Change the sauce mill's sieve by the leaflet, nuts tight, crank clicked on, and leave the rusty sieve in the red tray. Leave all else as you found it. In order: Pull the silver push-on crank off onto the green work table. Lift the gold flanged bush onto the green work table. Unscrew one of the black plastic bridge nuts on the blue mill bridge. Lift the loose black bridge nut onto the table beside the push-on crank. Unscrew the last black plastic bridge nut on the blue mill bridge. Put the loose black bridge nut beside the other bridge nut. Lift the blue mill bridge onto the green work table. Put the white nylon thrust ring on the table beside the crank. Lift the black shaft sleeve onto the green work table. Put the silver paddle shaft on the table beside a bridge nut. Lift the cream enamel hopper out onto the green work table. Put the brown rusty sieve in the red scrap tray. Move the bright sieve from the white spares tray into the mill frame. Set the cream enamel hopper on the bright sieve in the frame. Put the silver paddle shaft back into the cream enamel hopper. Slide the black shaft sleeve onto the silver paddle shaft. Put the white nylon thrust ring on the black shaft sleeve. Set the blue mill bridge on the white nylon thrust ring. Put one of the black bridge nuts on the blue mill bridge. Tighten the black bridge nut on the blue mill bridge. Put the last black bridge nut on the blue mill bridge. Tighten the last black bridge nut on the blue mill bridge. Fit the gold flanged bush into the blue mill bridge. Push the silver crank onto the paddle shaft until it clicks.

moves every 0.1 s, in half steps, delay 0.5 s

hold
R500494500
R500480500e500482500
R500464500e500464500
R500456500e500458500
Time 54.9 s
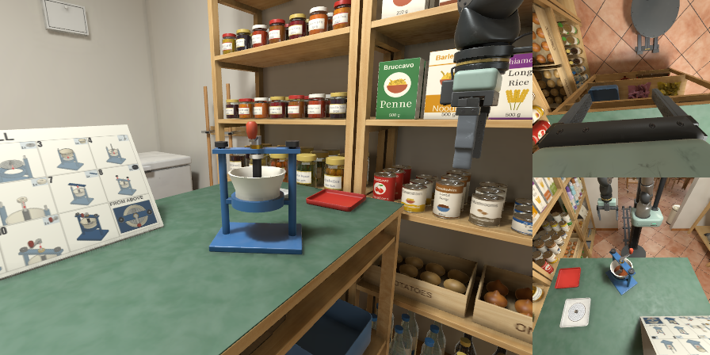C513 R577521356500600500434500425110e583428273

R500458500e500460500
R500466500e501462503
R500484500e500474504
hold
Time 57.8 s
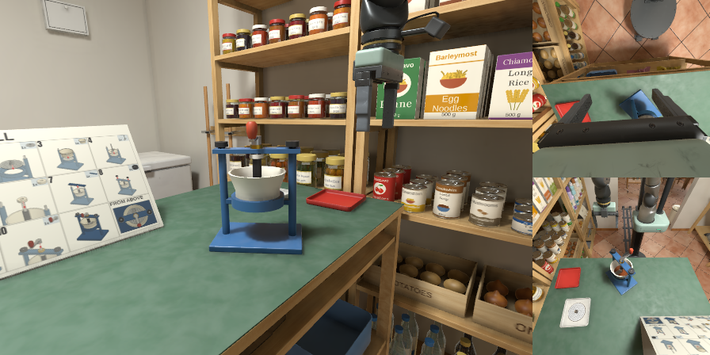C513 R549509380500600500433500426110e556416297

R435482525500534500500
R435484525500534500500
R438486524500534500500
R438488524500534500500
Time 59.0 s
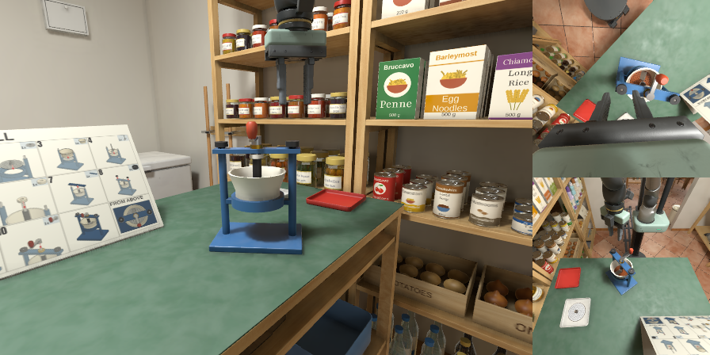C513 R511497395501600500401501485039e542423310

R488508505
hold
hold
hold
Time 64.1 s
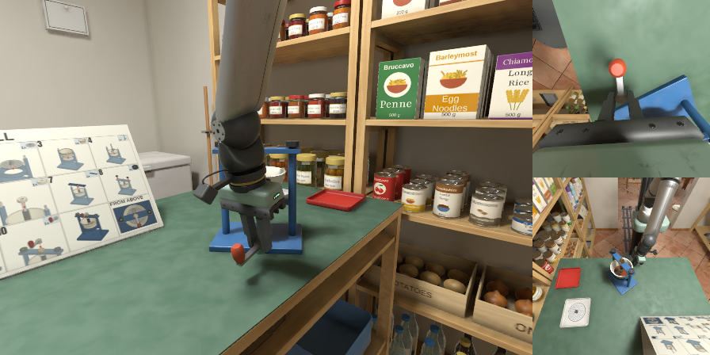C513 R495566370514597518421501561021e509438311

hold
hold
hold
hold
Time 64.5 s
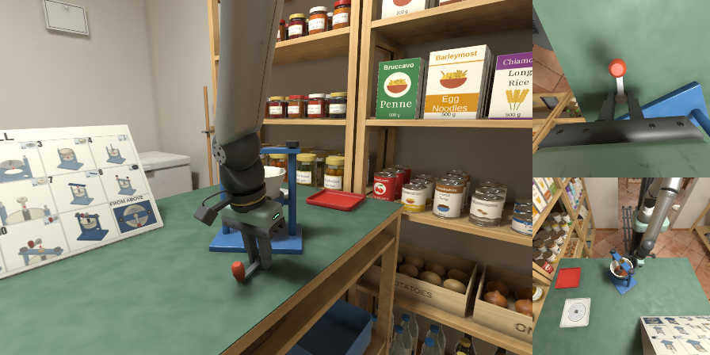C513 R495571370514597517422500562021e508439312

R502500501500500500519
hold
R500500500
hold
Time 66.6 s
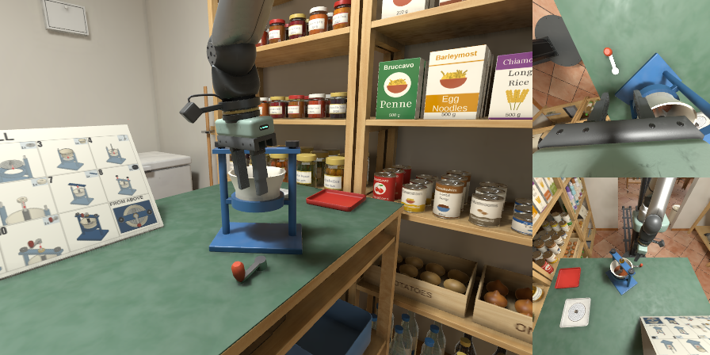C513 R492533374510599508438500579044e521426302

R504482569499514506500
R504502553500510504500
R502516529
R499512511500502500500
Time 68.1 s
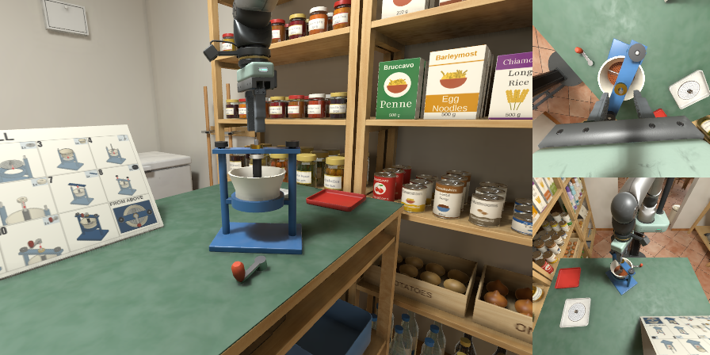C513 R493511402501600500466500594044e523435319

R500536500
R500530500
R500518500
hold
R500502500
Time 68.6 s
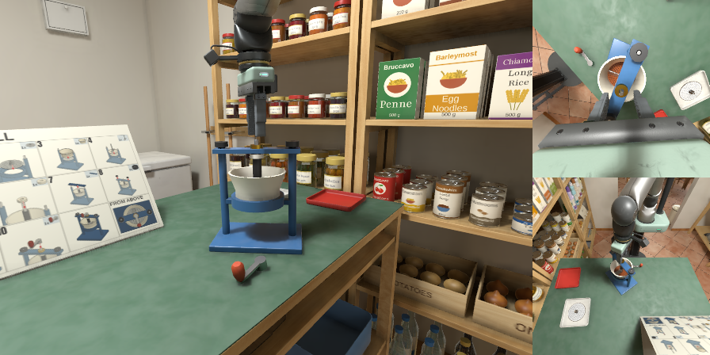C513 R493514402501600500466500594044e523435319

R500500500502500501460
R500500500502500501460
R500500500499500502460
R500500500500500500490
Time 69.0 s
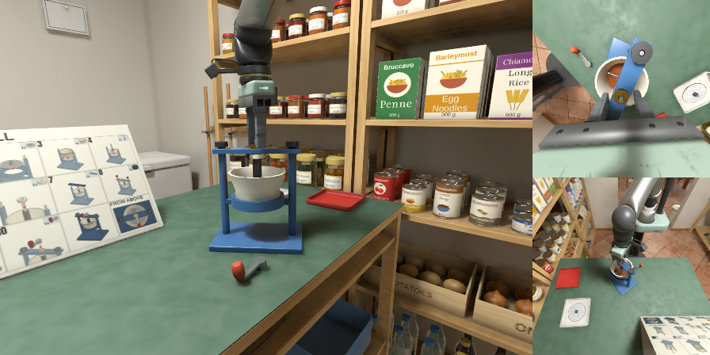C513 R493519402501600500466501594044e522436320

R500500500500500500490
R500500500500500500490
hold
hold
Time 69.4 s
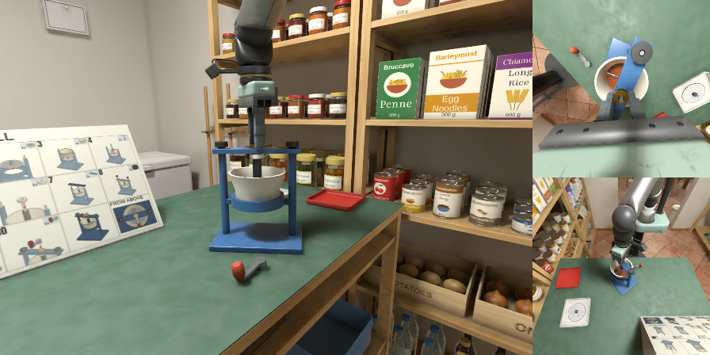C513 R493519402500600500466500594025e522436319

hold
hold
hold
R500488500
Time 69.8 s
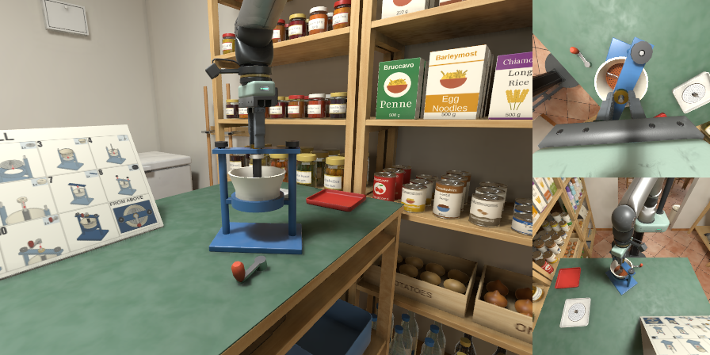C513 R493519402500600500466500594025e522436320

R500472500
R503452499
R510440503500502500500
R537448512500508500500
R566468521498512499500
R585498528498516499500
R590524528500518500500
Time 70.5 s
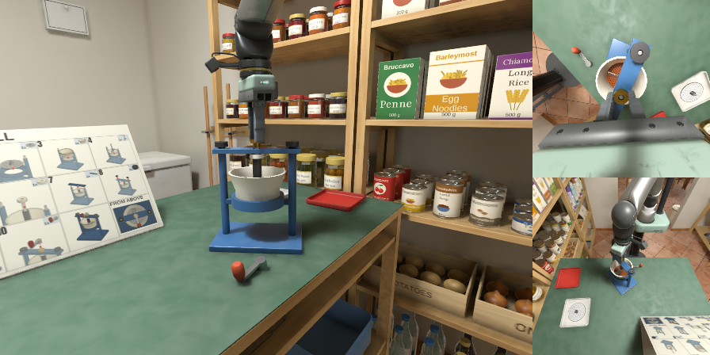C513 R493513402500600500466500594025e523435318

R586546526500518500500
R578564524500520500500
R566578521500522500500
R555586517502522501500
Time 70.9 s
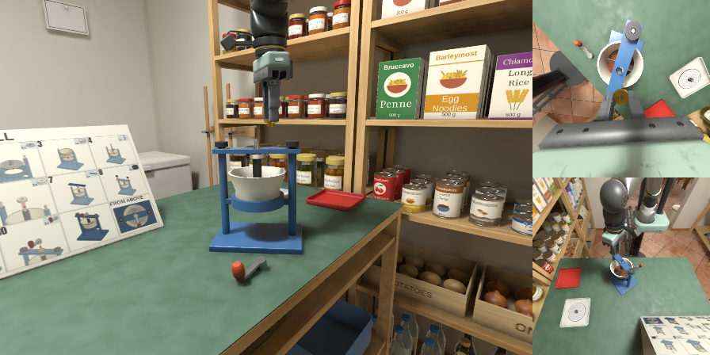C513 R504506405500600500473500596025e526433319

R546594512503522499500
R538598510501522498500
R527600509500522500500
R521602507500520500500
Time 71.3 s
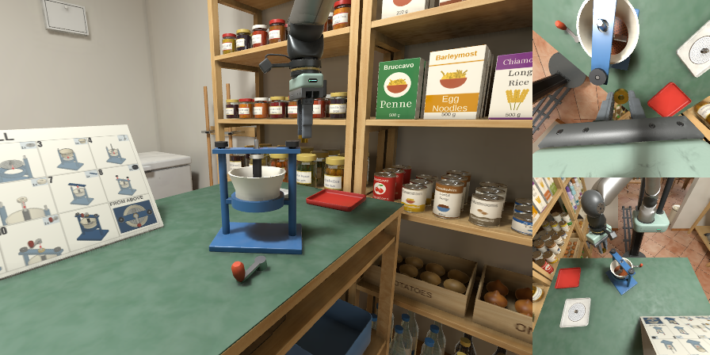C513 R522518411500600499488501599025e531435324

R514602503500518500500
R510602503502516501500
R506590501503512499500
R503570499501508498500
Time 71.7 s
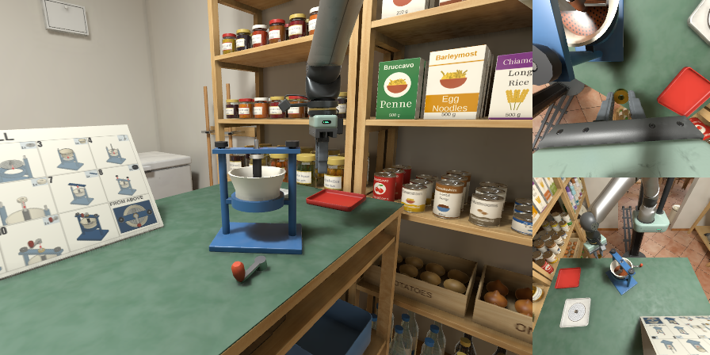C513 R532539414500600500505500600025e532441331

R498546499500506500500
R499524502
R500510500
R500502500
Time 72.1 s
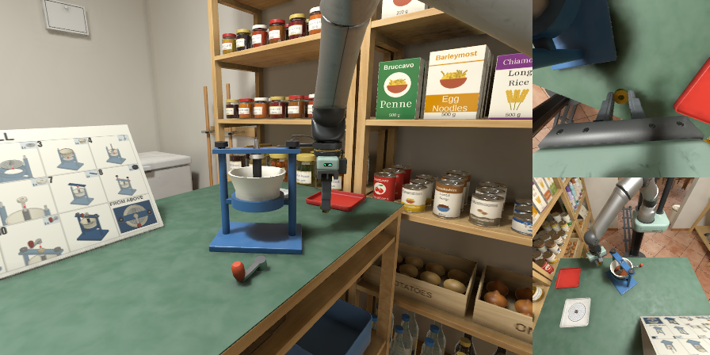C513 R535564415500600500519500598025e530454340

hold
hold
R500500500500498500519
hold
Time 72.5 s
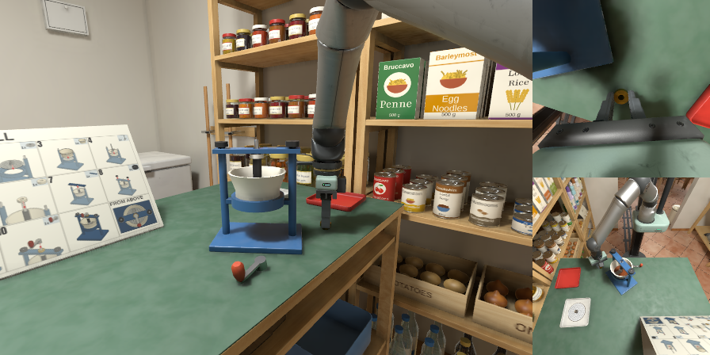C513 R535571415500600500522500598025e530458343

hold
R500500500
hold
hold
R500488500
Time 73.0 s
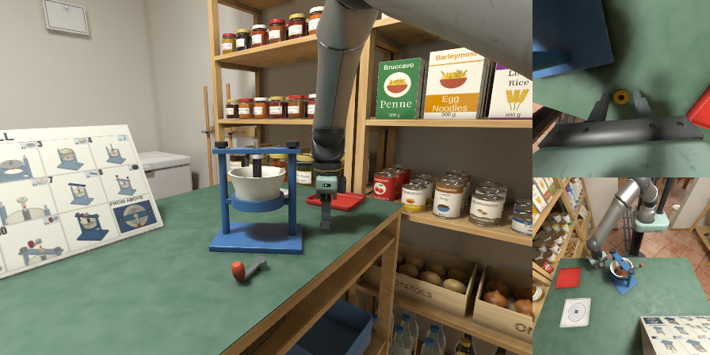C513 R535571415500600500521500598044e530458343

R500474500500502500500
R500450500500506500500
R498428499500512500500
R497410498500516500500
R494404494500520500497e504456465
R491402492500522500497
R489402491500524500500
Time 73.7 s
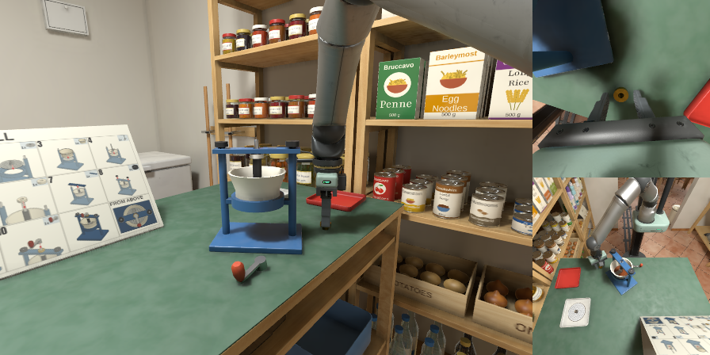C513 R535567415500600500522500597044e530454341

R483404490498524499500
R477404487498524499500
R471408481499524502500
R467412477499524502500
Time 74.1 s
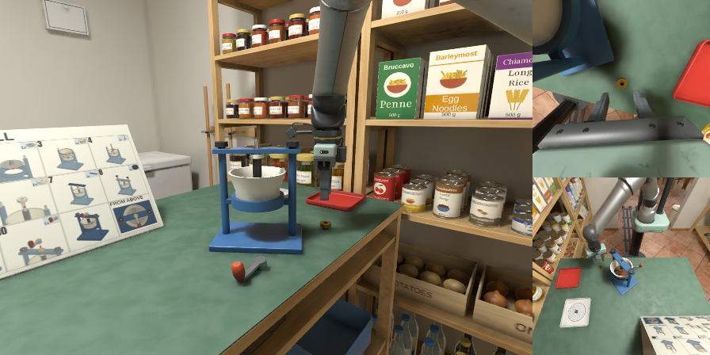C513 R534549414500600500533500594041e530447335

R457420471498522499500
R446434465498520499500
R445468464500518500500
R450500467500514500500
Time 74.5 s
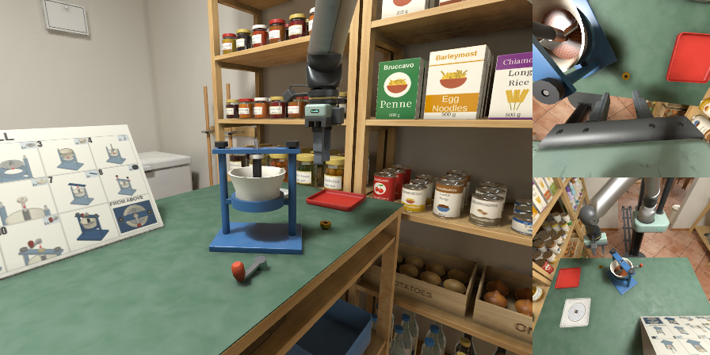C513 R530527412500600500550500587041e529439326

R464518477500508500500
R480520486500504500500
R494512494
R498504499
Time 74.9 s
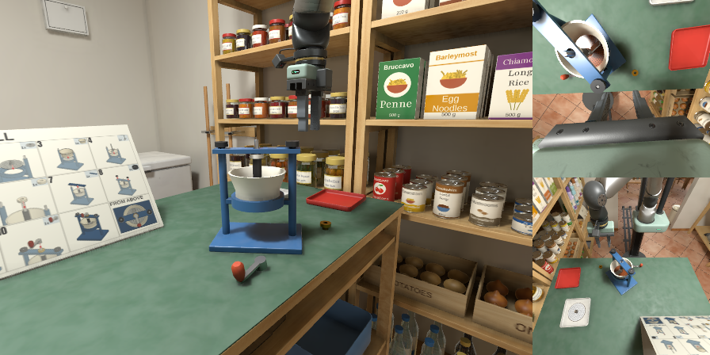C513 R519509404500600500566500575041e525431315

hold
hold
hold
hold
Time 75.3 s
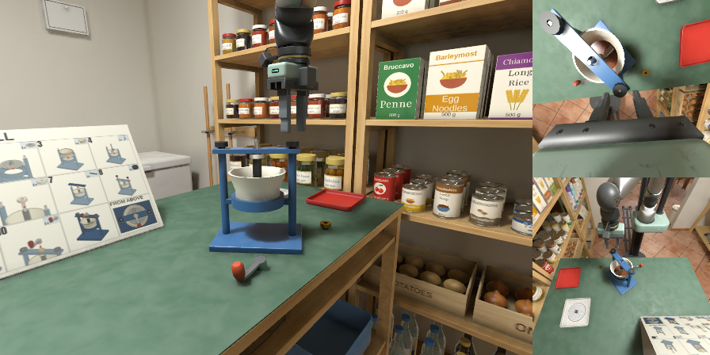C513 R513512400500600500570500571041e523431313

hold
R500506500
R500514500
R500524500
R500530500
R500524500
R500514500
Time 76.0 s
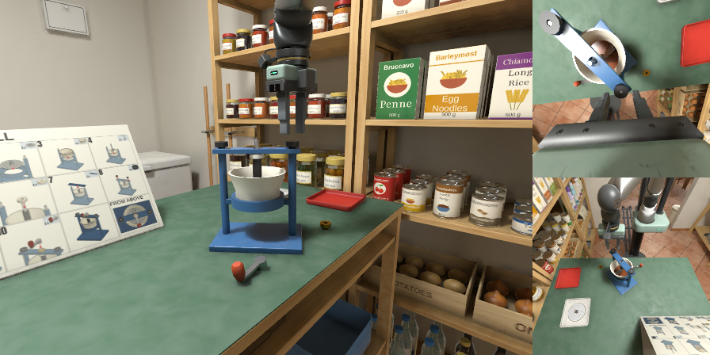C513 R513513400500600500570500571041e523431313

R500506500
hold
R500500500500500500460
hold
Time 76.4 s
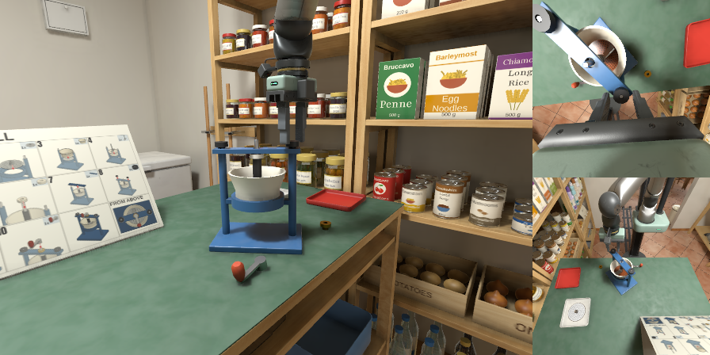C513 R513518400500600500570500572041e522432314

hold
hold
hold
hold
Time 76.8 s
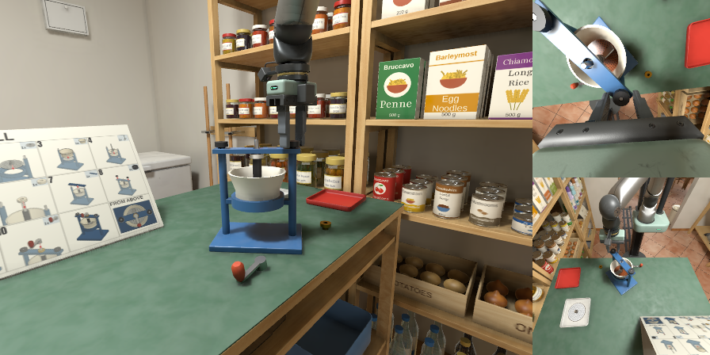C513 R513519400500600500570500572029e522432314

R500500500500456500500
R500500500500410500500
R500500500500394500500
R500500500500394500500
R500500500500394500500
R500500500500396500500
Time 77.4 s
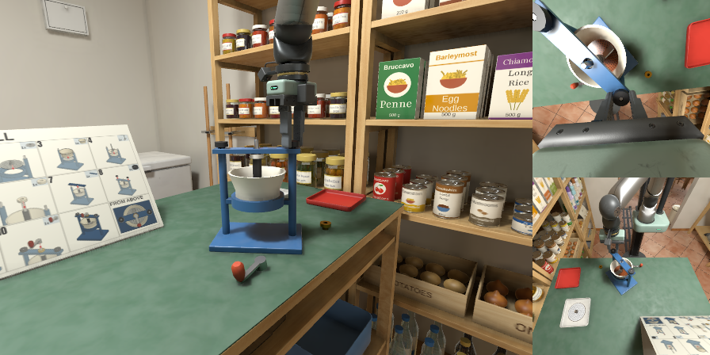C513 R513519400500600500559500580028e523432314

R500500500500396500500
R500500500500394500500
R500500500500394500500
R500500500500394500500
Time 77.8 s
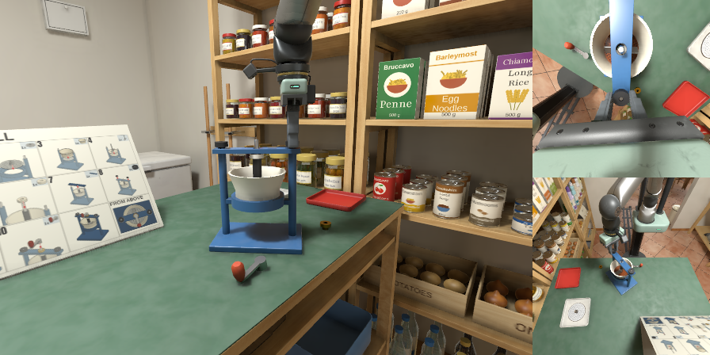C513 R513519400500600500492500600028e527431315

R501500498500394500500
R501500498500394500500
R501498498500394500500
R501498498500394500500
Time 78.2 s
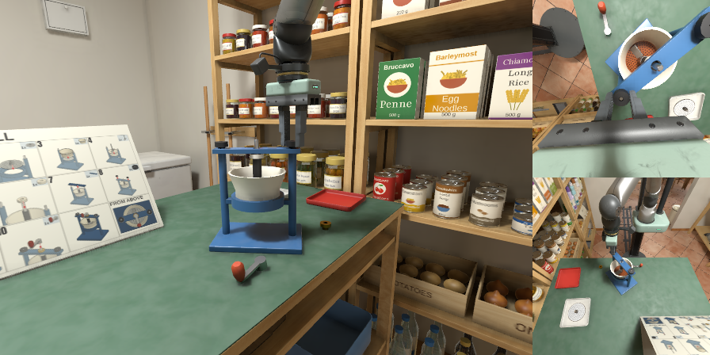C513 R512519400500600500422500562028e532430317

R501498498500394500500
R501498498500396500500e528500511
R501498498500396500500
R501498498500394500500
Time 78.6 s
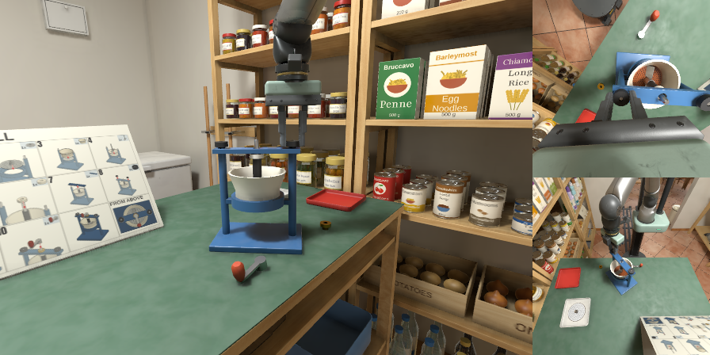C513 R512519400500600500401500485028e537430318

R501498498500394500500
R501498498500394500500
R501498498500394500500
R501498498500394500500
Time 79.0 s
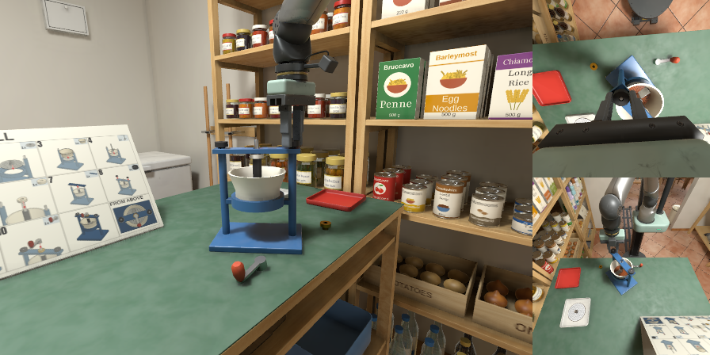C513 R512519400500600500443500418028e542429320

R500498500500394500500
R502498501500394500500
R502498501500394500500
R500498500500402500500
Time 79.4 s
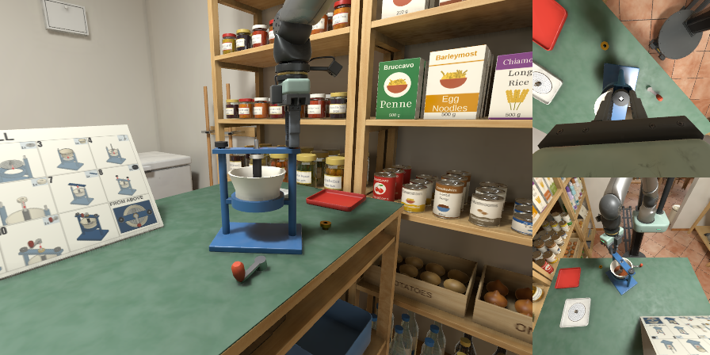C513 R512519400500600500521500402028e547430322

R500498500500440500500
hold
hold
R500498500500500500500
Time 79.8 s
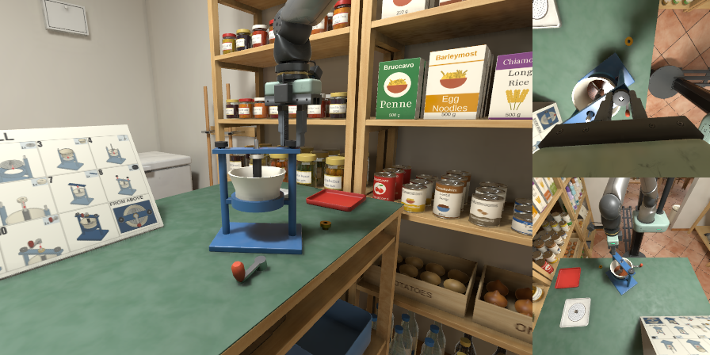C513 R512519400500600500586500449028e552431324

R500498500500500500514
hold
hold
hold
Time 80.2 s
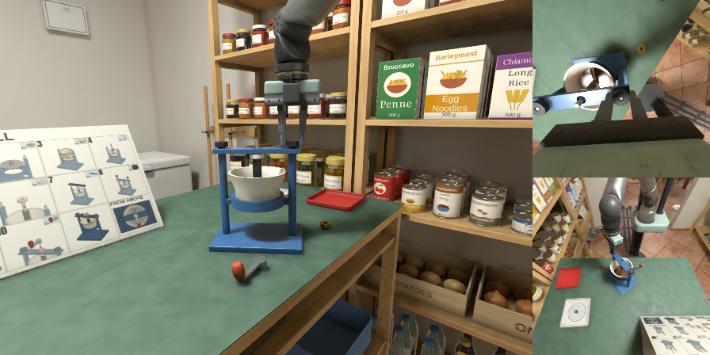C513 R512519400500600500599500483028e555432325

R500502500500508500500
R500502500500546500500
R500500500500586500500
R500500500500602500500
R500500500500604500500
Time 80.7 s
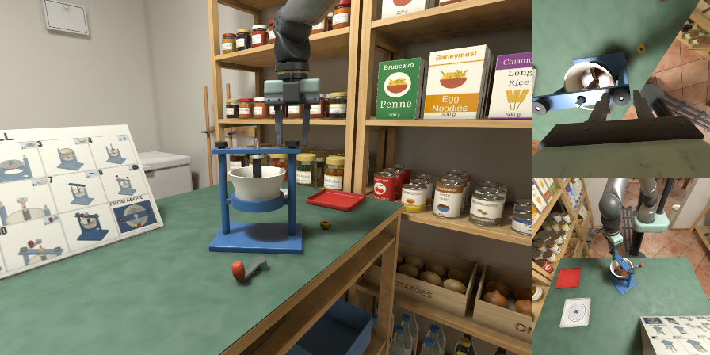C513 R512518400500600500599500483042e555432325

R500500500500606500500
R500500500498606499500
R500500500498606499500
R500500500500606500500
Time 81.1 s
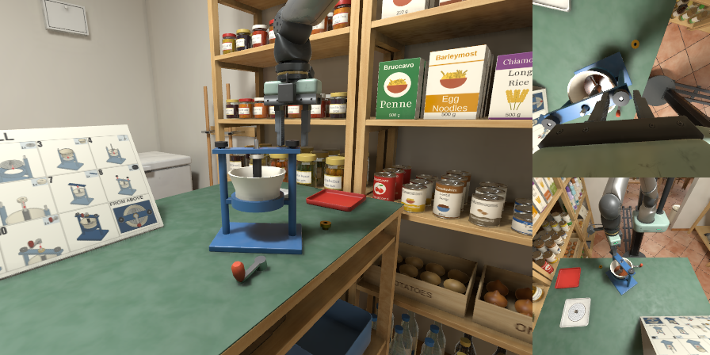C513 R512519400500600500582500442042e551431323

R501500498500604500500
R501500498500604500500
R500500500500606500500e484500496
R500500500500606500500
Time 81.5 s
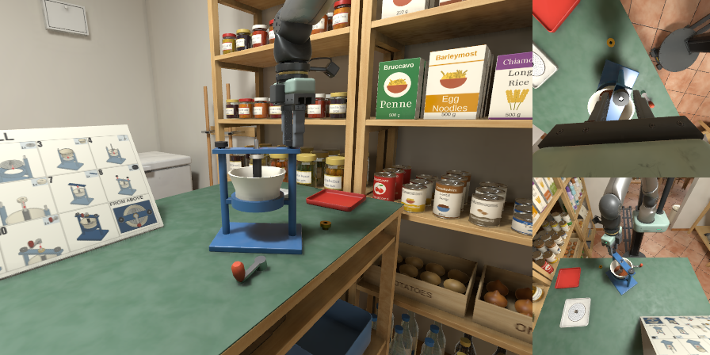C513 R512519400500600500524500403042e547430322

R500500500500606500500
R498500499500604500500
R500500500498604499500
R502500501498606499500
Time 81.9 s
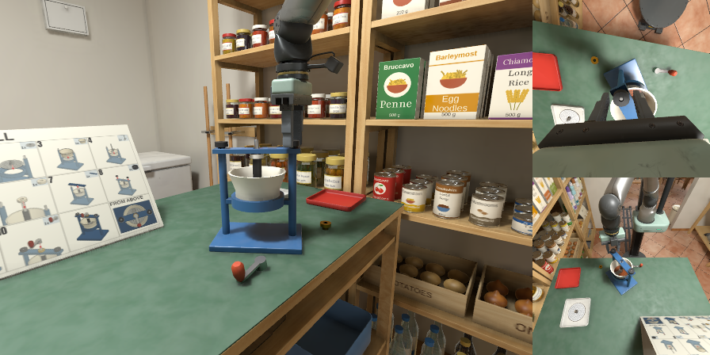C513 R513519400500600500445500416042e542429320

R499500502500606500500
R500500500500606500500
R500500500500604500500
R500500500500606500500
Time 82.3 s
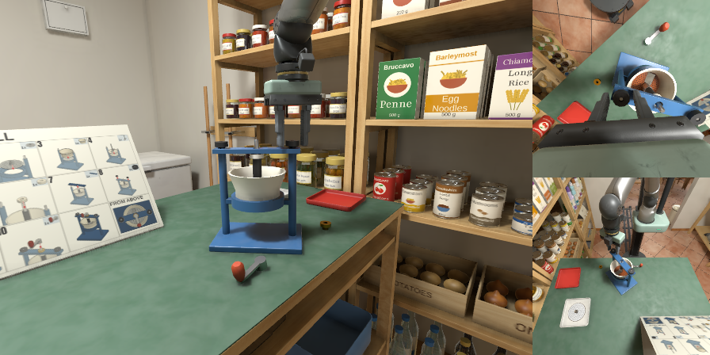C513 R512519399500600500402500483042e538429318

R500500500500606500500
R500500500501604498500
R500500500501606498500
R500500500500606500500
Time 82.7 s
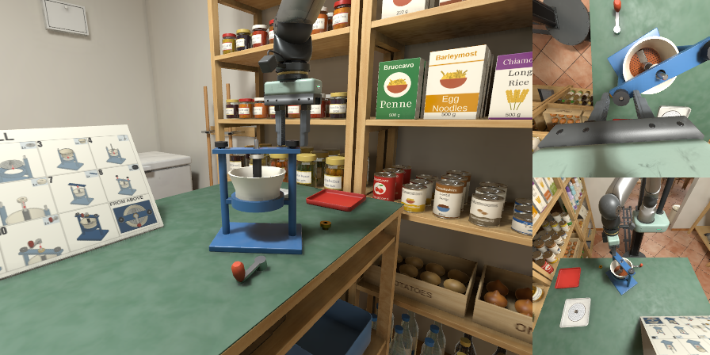C513 R513519400500600500427500568042e532430317

R500500500500604500500
R500500500500598500500
R500502500500560500500
R500500500500520500500
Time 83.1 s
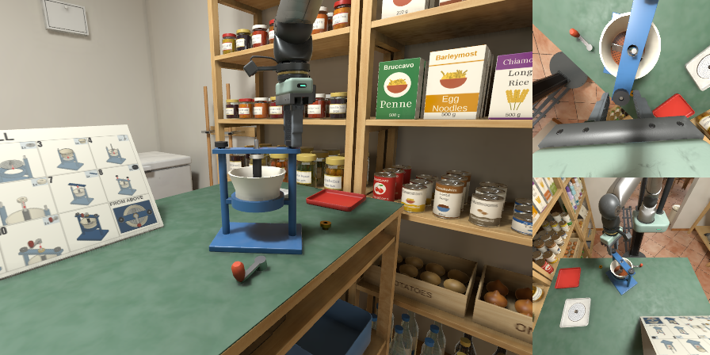C513 R513518400500600500489500599042e528431315

hold
hold
R500500500500498500460
R500500500500500500460
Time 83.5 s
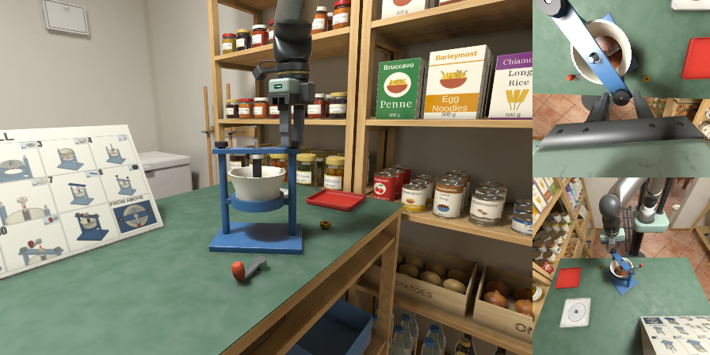C513 R512518400500600500564500577042e522432314

R500500500500500500466
hold
R500500500500492500500
R500500500500454500500
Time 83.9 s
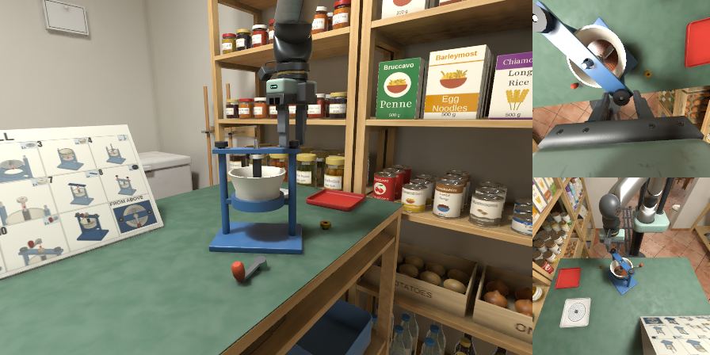C513 R512518400500600500570500571042e521432314

R500500500500414500500
R500500500500398500500
R500500500500396500500
R500500500500394500500e532492509
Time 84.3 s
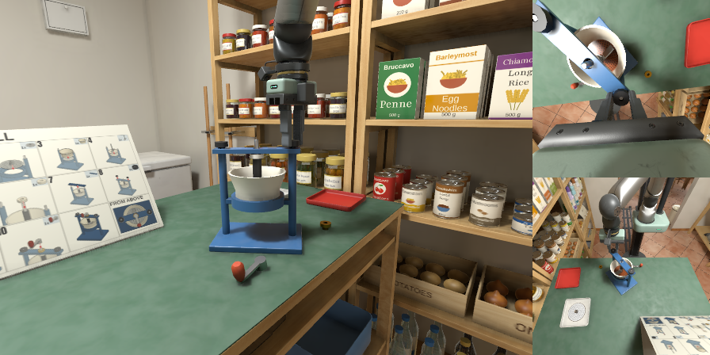C513 R512518400500600500570500572027e522432314

R500500500500394500500
R500500500500394500500
R500500500500394500500
R500500500499394502500
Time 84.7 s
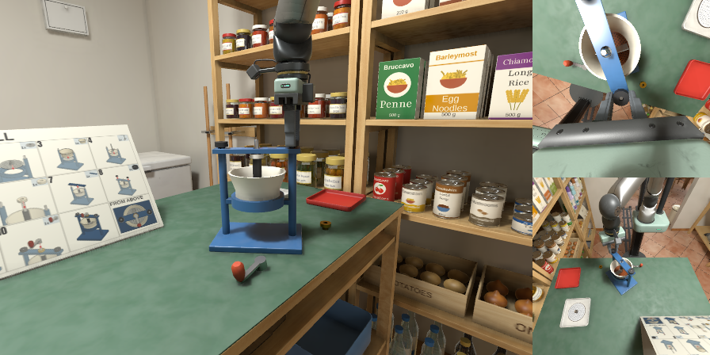C513 R513518400500600500523500597027e525431315

R500500500499396502500
R500500500500396500500
R501500498500394500500
R501500498500394500500
